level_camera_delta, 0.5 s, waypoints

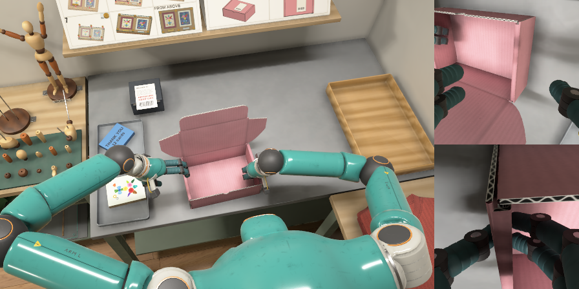R 134 1122 569, -9 94 33, -97 0 -25, 4, tips 0 -12 143, 12 9 144, -12 9 147. L -129 976 479, 43 87 23, -86 47 -19, 79, tips 0 49 145, 12 -47 146, -12 -47 147. Base. Camera 1944, 0 85 52, 100 -1 0

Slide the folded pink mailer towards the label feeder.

R526501545500496500497t500519490i500484491m500479490 L441499532498504537501t500500500i500500500m500499500
